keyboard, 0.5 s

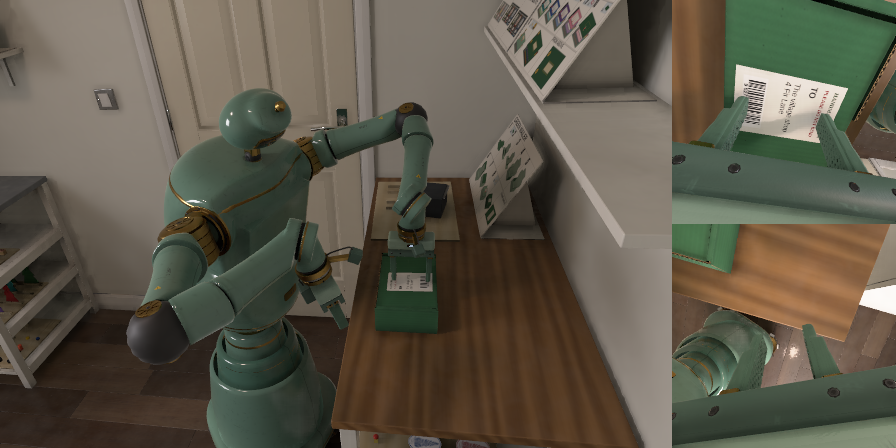R -42 673 767, 27 96 9, 34 -1 -94, 40. L 140 752 994, 0 100 1, -99 0 17, 74. Base. Camera 845, -4 51 86, 100 7 0

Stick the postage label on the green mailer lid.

L> f3
